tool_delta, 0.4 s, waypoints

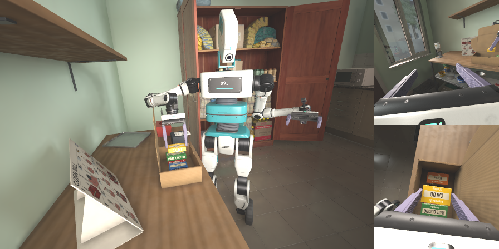R -80 371 826, 7 92 -38, -99 1 -17, 93. L 604 304 862, -59 7 -81, -81 3 59, 128. Base. Camera 1296, -2 30 95, 100 6 0

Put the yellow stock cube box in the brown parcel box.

R481502564500501500498 L500500500 B500500500
